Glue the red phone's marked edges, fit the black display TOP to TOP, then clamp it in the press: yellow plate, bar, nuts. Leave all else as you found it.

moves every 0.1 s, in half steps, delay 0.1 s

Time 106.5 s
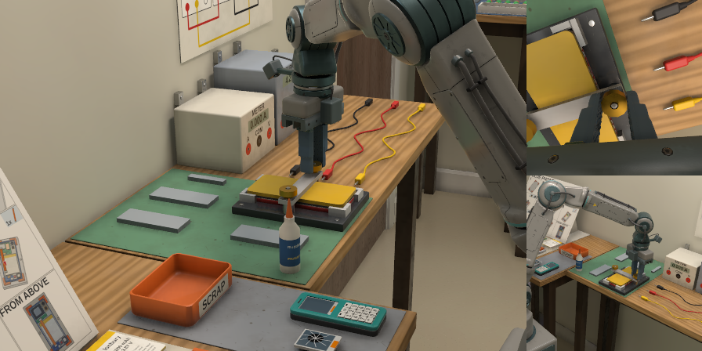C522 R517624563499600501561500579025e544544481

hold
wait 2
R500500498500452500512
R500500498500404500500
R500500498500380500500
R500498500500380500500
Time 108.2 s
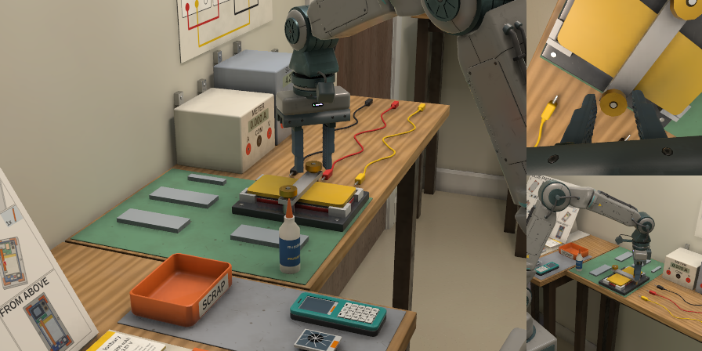C522 R517624563499600500407500464037e560538490

R500500500500382500500
R500500500500382500500
R500500500500380500500
R500500500500380500500e509498506
R500500500500380500500
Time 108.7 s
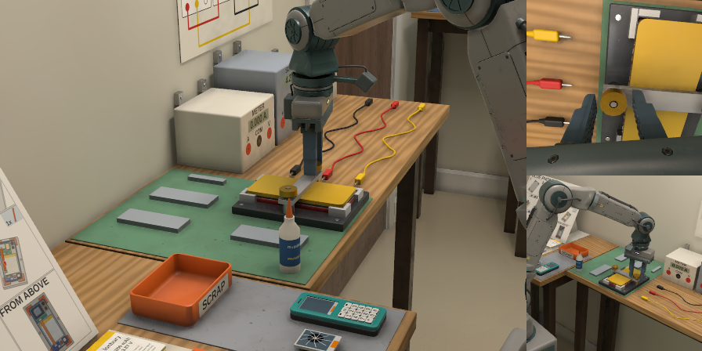C522 R517624563499600500487500401037e564538493

R500498500500380500500
R502498500500380500500
R500500500500382500500
R500500500500382500500
R500500500500380500500
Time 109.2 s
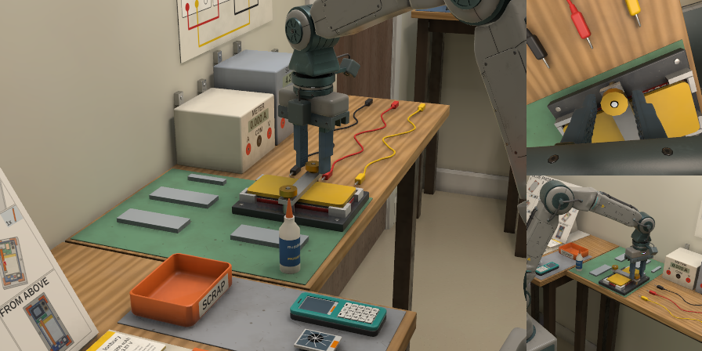C522 R517624562500600500581500441037e567537495

R500500500500380500500
R500500500500388500500
R500500500500428500500
hold
R500500500500496500500
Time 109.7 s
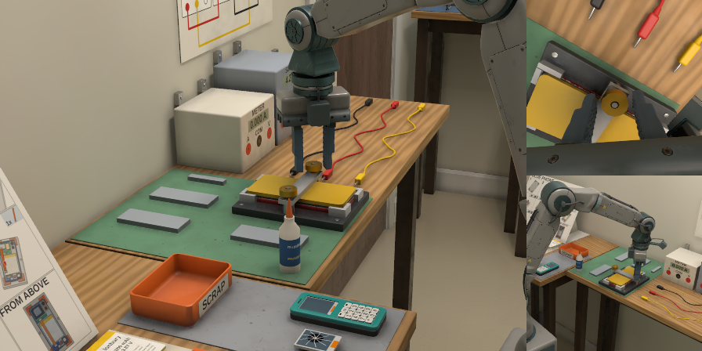C522 R517623562500600500597500523037e570537497

hold
R500500500500508502480
R500500500500548502500
R500500500500592500500
R500500500500614500500
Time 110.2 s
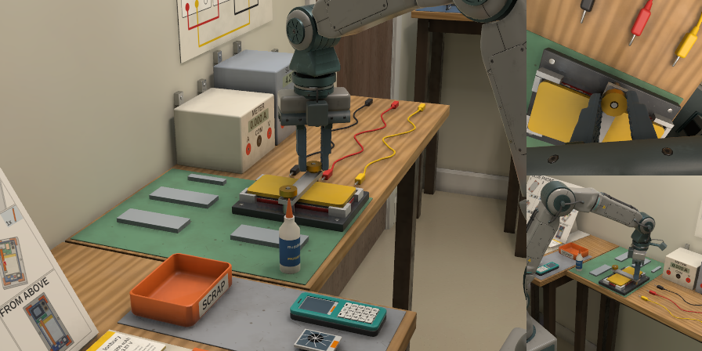C522 R517624563499600500600501501025e570537497

R498500500500618500500
R498500500500620500500
R498500500500620500500
R498500500500620500500
R498500500500620500500e480502487
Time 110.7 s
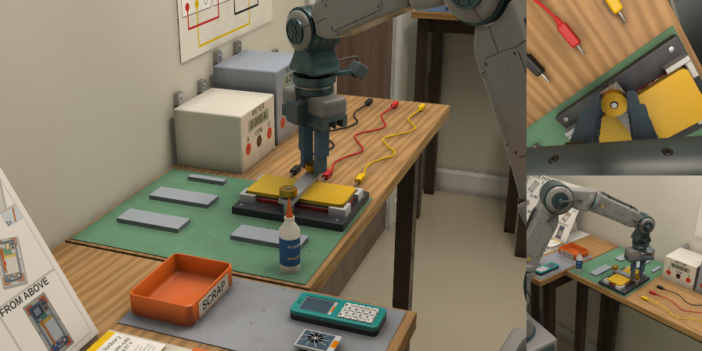C522 R517624563499600501549501413025e567537494

R498500500500620500500
R498500500500620500500
R498500500500620500500
R498500500500618500500
R498500500500618500500
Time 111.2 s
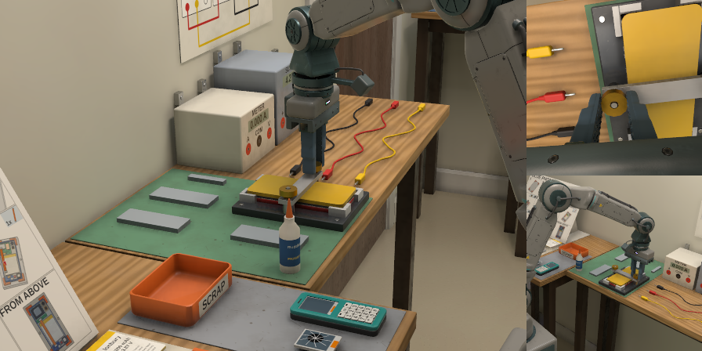C522 R517624563499600501446500416025e563538492

R498500500500620500500
R498500500500620502500
R498500500500620502500
R498500500500620502500
R498500500500620500500e477508484
